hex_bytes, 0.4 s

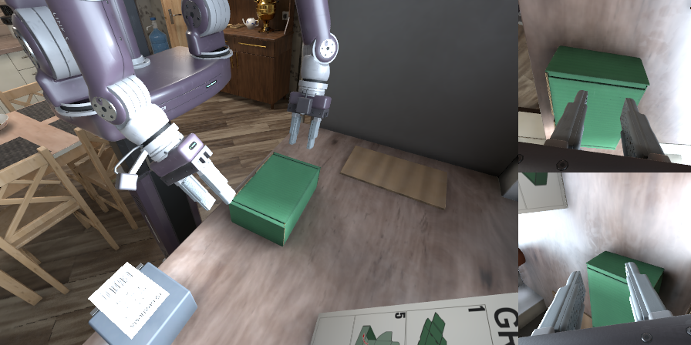R -85 331 304, 57 80 -18, -76 59 25, 48. L 109 362 535, -14 94 -32, 86 -5 -51, 40. Base. Camera 497, -1 66 75, 100 2 0

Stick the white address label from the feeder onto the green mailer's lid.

BCF9BF691A81747756A627A58337437CD86F81BBF7800800800
